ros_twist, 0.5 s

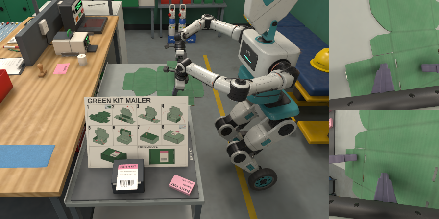R 497 -144 819, 11 57 -82, -13 -81 -58, 0. L 556 8 819, 10 -39 -92, -15 -92 37, 0. Base. Camera 806 1208 1691, -12 -77 -63, -99 16 0

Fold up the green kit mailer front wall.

right_twist: {linear: {x: -0.028, y: 0.003, z: 0.000}, angular: {x: 0.00, y: 0.01, z: -0.04}}
right_gripper: {position: 0.000}
left_twist: {linear: {x: -0.024, y: 0.002, z: 0.000}, angular: {x: 0.00, y: 0.01, z: -0.04}}
left_gripper: {position: 0.000}
cmd_vel: {linear: {x: 0.000, y: 0.000}, angular: {z: 0.000}}
